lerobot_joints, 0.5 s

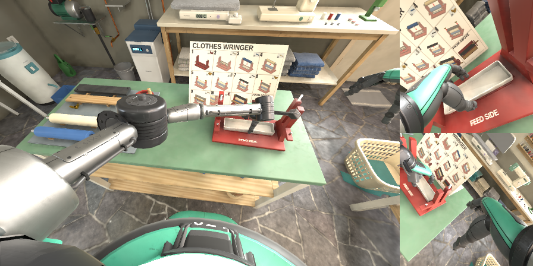R joints 65 94 -58 103 102 -56 -14, 465 -437 252, 0 1 -100, 93 36 0, 96, tips 15 -12 123, 21 106 124, 4 106 125, -13 107 122, -28 104 102. L joints 73 -9 -93 60 33 -69 78, 534 -165 49, 1 1 -100, -100 5 -1, 68, tips 15 -5 125, 24 -88 126, 6 -89 126, -10 -41 63, -21 -39 57. Torso joints 282. Base. Head 6 50. Camera 113 8 546, 57 7 -82, 11 -99 -1
{"right_j1.pos": 65.3, "right_j2.pos": 94.4, "right_j3.pos": -58.0, "right_j4.pos": 103.0, "right_j5.pos": 102.0, "right_j6.pos": -55.8, "right_j7.pos": -14.2, "right_grip.pos": 100, "right_thumb_x.pos": 15.0, "right_thumb_y.pos": -12.1, "right_thumb_z.pos": 123.1, "right_index_x.pos": 21.1, "right_index_y.pos": 105.7, "right_index_z.pos": 124.2, "right_middle_x.pos": 4.0, "right_middle_y.pos": 106.3, "right_middle_z.pos": 125.3, "right_ring_x.pos": -12.5, "right_ring_y.pos": 106.7, "right_ring_z.pos": 121.6, "right_little_x.pos": -28.1, "right_little_y.pos": 104.4, "right_little_z.pos": 102.2, "left_j1.pos": 72.7, "left_j2.pos": -8.6, "left_j3.pos": -93.2, "left_j4.pos": 59.9, "left_j5.pos": 33.3, "left_j6.pos": -68.7, "left_j7.pos": 78.5, "left_grip.pos": 71, "left_thumb_x.pos": 15.2, "left_thumb_y.pos": -5.2, "left_thumb_z.pos": 124.7, "left_index_x.pos": 24.0, "left_index_y.pos": -88.1, "left_index_z.pos": 125.6, "left_middle_x.pos": 6.3, "left_middle_y.pos": -88.6, "left_middle_z.pos": 125.5, "left_ring_x.pos": -9.8, "left_ring_y.pos": -40.8, "left_ring_z.pos": 63.1, "left_little_x.pos": -21.3, "left_little_y.pos": -39.5, "left_little_z.pos": 56.8, "t1.pos": 282.0, "forward.pos": 0.0, "left.pos": 0.0, "turn_left.pos": 0.0, "pan.pos": 6.1, "tilt.pos": 49.9}

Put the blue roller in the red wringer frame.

{"right_j1.pos": 65.3, "right_j2.pos": 94.4, "right_j3.pos": -58.0, "right_j4.pos": 103.0, "right_j5.pos": 101.9, "right_j6.pos": -55.8, "right_j7.pos": -14.2, "right_grip.pos": 100, "right_thumb_x.pos": 14.9, "right_thumb_y.pos": -12.0, "right_thumb_z.pos": 123.1, "right_index_x.pos": 21.1, "right_index_y.pos": 105.6, "right_index_z.pos": 124.3, "right_middle_x.pos": 3.9, "right_middle_y.pos": 106.3, "right_middle_z.pos": 125.3, "right_ring_x.pos": -12.6, "right_ring_y.pos": 106.7, "right_ring_z.pos": 121.6, "right_little_x.pos": -28.2, "right_little_y.pos": 104.3, "right_little_z.pos": 102.2, "left_j1.pos": 81.9, "left_j2.pos": 0.0, "left_j3.pos": -85.9, "left_j4.pos": 77.1, "left_j5.pos": 40.2, "left_j6.pos": -81.2, "left_j7.pos": 75.9, "left_grip.pos": 64, "left_thumb_x.pos": 15.3, "left_thumb_y.pos": -12.2, "left_thumb_z.pos": 124.7, "left_index_x.pos": 23.5, "left_index_y.pos": -84.3, "left_index_z.pos": 125.6, "left_middle_x.pos": 6.2, "left_middle_y.pos": -84.2, "left_middle_z.pos": 125.0, "left_ring_x.pos": -9.8, "left_ring_y.pos": -39.9, "left_ring_z.pos": 64.9, "left_little_x.pos": -21.3, "left_little_y.pos": -38.5, "left_little_z.pos": 59.3, "t1.pos": 282.2, "forward.pos": 0.0, "left.pos": 0.0, "turn_left.pos": 0.0, "pan.pos": 6.1, "tilt.pos": 49.9}
